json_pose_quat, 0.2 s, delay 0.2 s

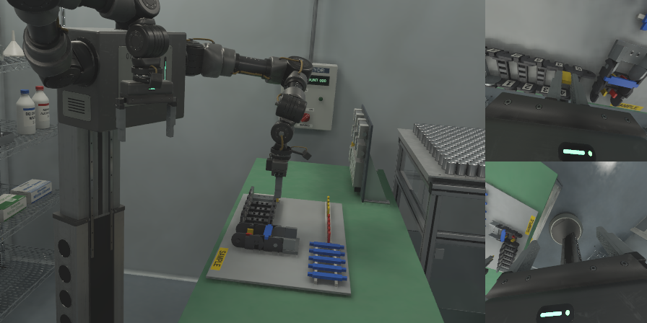R 390 -260 408, 0 0 -100, -33 -94 0, 110. L 405 339 126, 1 0 -100, 46 -89 0, 17. Base. Camera 1267 -1162 687, -54 80 -26, 82 57 6
{"right": {"position": [0.390, -0.260, 0.408], "rotation": [0.001, -0.986, 0.169, -0.002], "gripper": 0.110}, "left": {"position": [0.405, 0.339, 0.126], "rotation": [0.001, 0.972, 0.237, 0.002], "gripper": 0.017}, "base": [0.000, 0.000, 0.000]}

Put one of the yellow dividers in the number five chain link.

{"right": {"rotation": [0.002, -0.986, 0.169, -0.002]}, "left": {"position": [0.357, 0.263, 0.095], "rotation": [0.002, 0.972, 0.236, 0.000], "gripper": 0.000}}
